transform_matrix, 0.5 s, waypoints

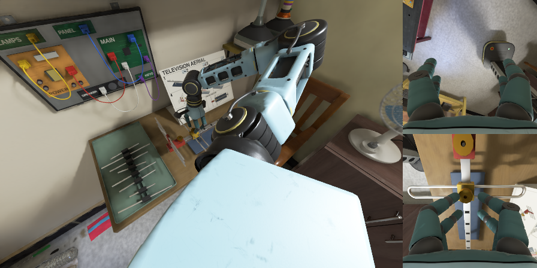R 281 -457 920, -1 1 -100, 86 -50 -1, 30, tips 18 -25 131, 19 21 131, -19 22 131, -19 -22 131. L 301 439 1113, 0 0 -100, 0 -100 0, 112, tips 19 66 131, 19 -66 131, -19 -66 131, -19 66 131. Base. Head -66 52. Camera 78 -69 1417, 25 -56 -79, -91 -41 0
right matrix: 0.504 0.863 -0.007 0.281 0.864 -0.504 0.009 -0.457 0.005 -0.011 -1.000 0.920; gripper: 0.030; thumb: 0.018 -0.025 0.131; index: 0.019 0.021 0.131; middle: -0.019 0.022 0.131; ring: -0.019 -0.022 0.131
left matrix: 1.000 -0.001 0.002 0.301 -0.001 -1.000 -0.001 0.439 0.002 0.001 -1.000 1.113; gripper: 0.112; thumb: 0.019 0.066 0.131; index: 0.019 -0.066 0.131; middle: -0.019 -0.066 0.131; ring: -0.019 0.066 0.131
base: 0.000 0.000 0.000
head: -1.153 0.907

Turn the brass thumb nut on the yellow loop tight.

right matrix: 0.508 0.862 -0.004 0.266 0.862 -0.508 0.007 -0.442 0.004 -0.007 -1.000 0.917; gripper: 0.027; thumb: 0.018 -0.021 0.131; middle: -0.019 0.023 0.131
left matrix: 1.000 -0.001 0.000 0.304 -0.001 -1.000 -0.001 0.440 0.000 0.001 -1.000 1.112
